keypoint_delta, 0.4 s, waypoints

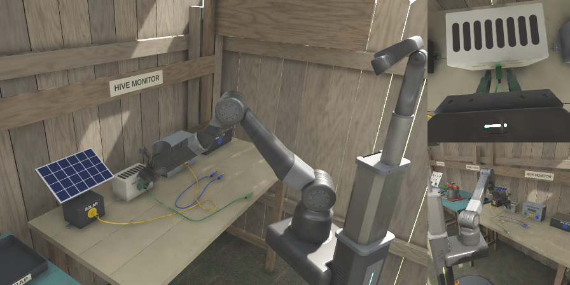R -275 787 1298, -41 87 28, 56 0 83, 34. Base. Camera 841, 2 40 92, 100 -4 0

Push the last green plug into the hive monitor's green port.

R546443478503500512510500506 B500500500
